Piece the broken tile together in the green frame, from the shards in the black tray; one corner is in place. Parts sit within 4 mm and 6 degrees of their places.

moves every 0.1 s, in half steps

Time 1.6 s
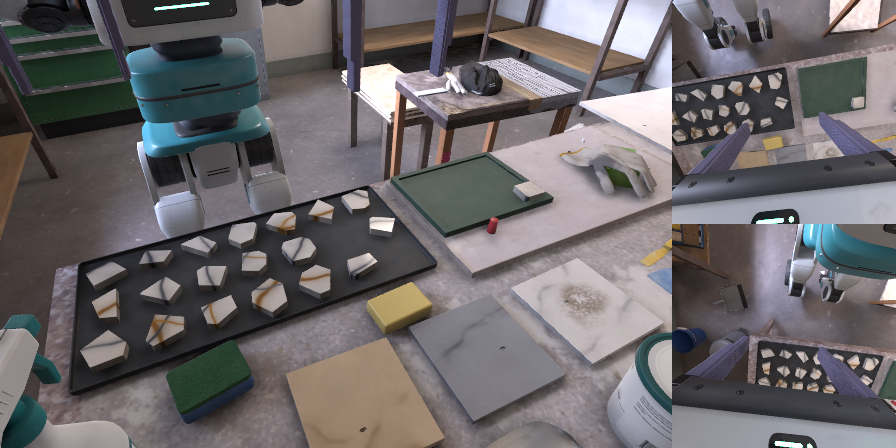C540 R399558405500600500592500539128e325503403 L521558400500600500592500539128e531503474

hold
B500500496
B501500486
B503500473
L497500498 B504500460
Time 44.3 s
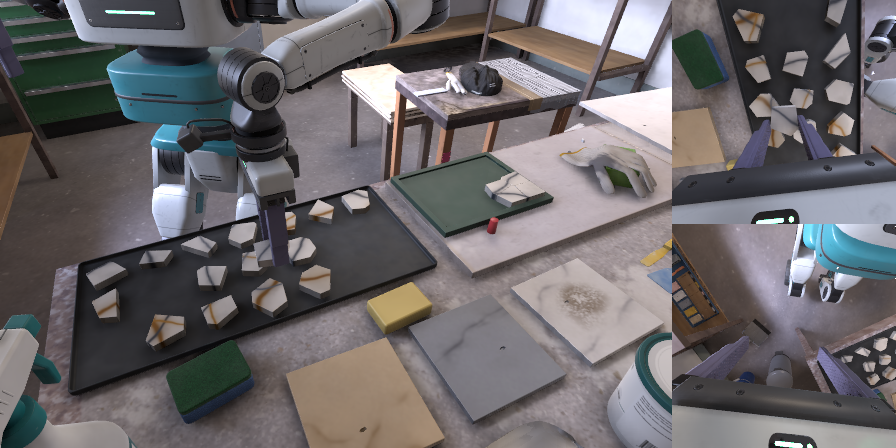C540 R350558420500600500598500480128e288503461 L477611368499600499457501590050e531533420

L618500578503444499500
L617500577503444499500
L617502577503444499500
L618502578501444498500
L618500578501444498500e512542628
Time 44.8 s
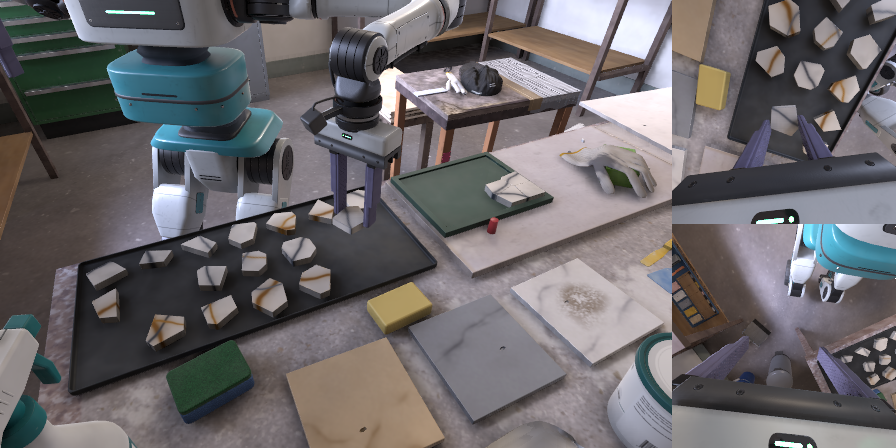C540 R350558420500600500598500480128e288503461 L508611389499600499417500556050e545542455

L617500577501444498500
L615502576503446499500
L618502578504446498500
L617500577501444498500e479522587
L617500577501444498500e476522576
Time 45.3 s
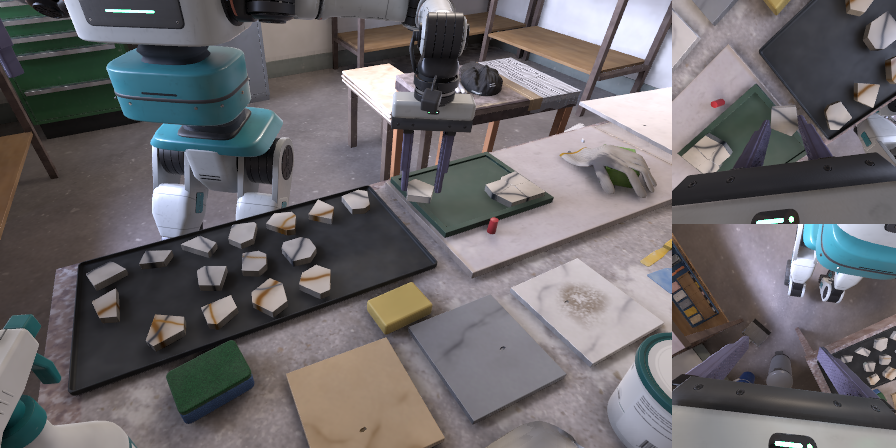C540 R350558420500600500598500480128e288503461 L540612409499600499400499507050e543551485

L617500577501446498500e477516559
L616502574501446498500e481506547
L613506575501446498500e485504533
L603510568502450497500e490502522
L591512558502458497500e494500513
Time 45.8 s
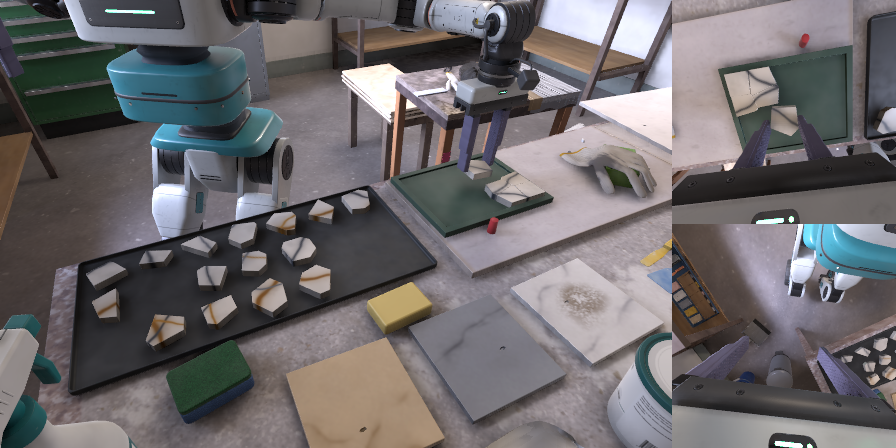C540 R350558420500600500598500480128e288503461 L571613430499600500409499457050e538554497

L571510545501468498500e498502503
L551510531499476497500e499502502
L531506518499486497500
L514502507501494498500
L506502502
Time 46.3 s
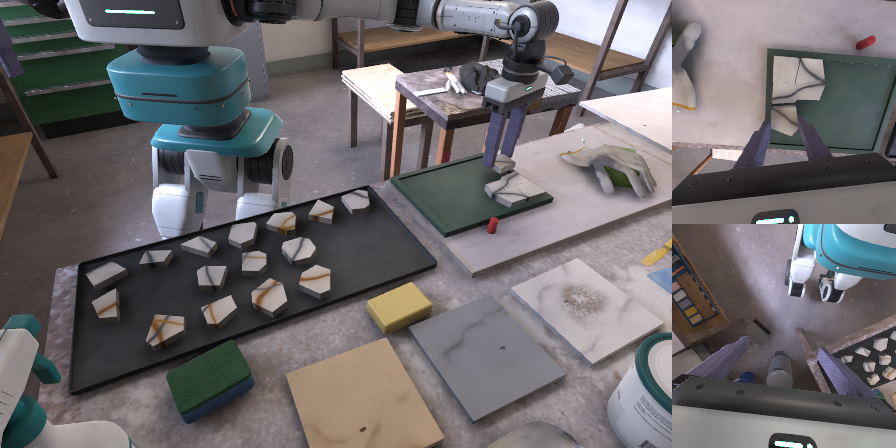C540 R350558420500600500598500480128e288503461 L583615438500600500420500440050e537554498

hold
hold
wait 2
L498502499
L498506499
L498508499
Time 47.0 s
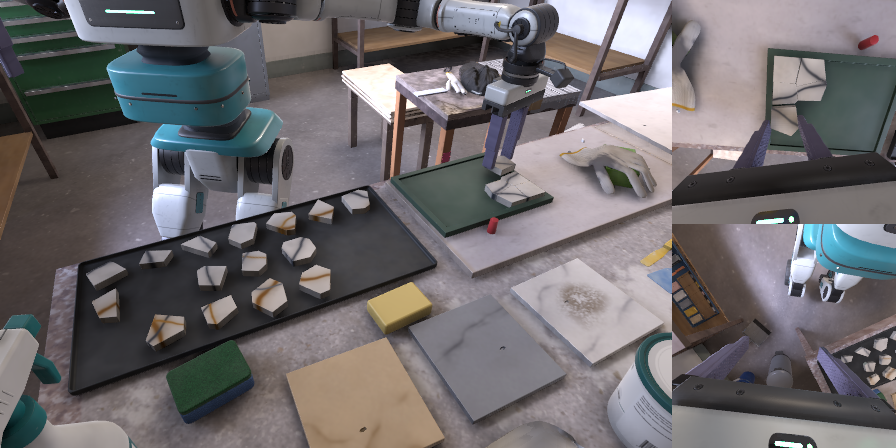C540 R350558420500600500598500480128e288503461 L583616438500600500420501441050e538554497

L500508500
L501508498
L502508497
L501508496
L500508500
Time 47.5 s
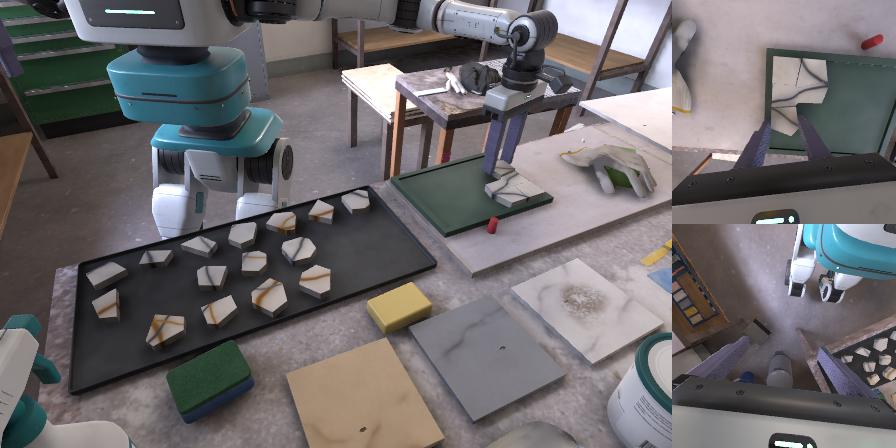C540 R350558420500600500598500480128e288503461 L583619437500600500420500441050e538554497

L500508500
L502508501
L502506501500500500510
L500502500500500500505
hold
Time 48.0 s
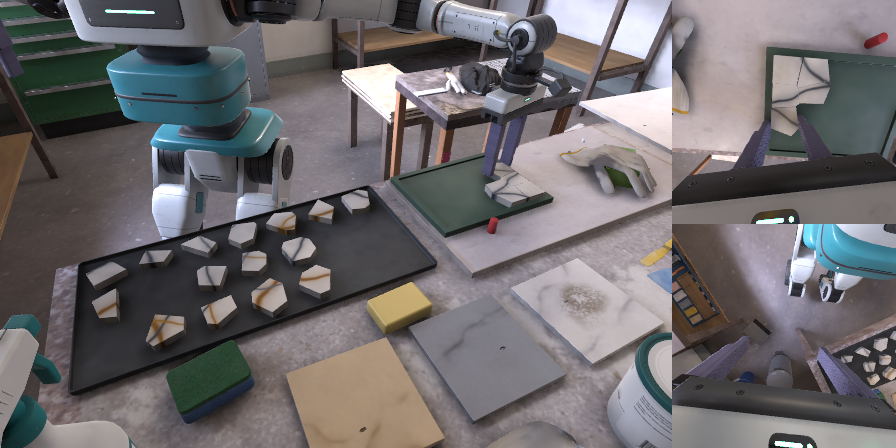C540 R349558420500600500598500480128e288503461 L583620437500600500420500440050e538555497

hold
hold
hold
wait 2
L500484500
L498468499
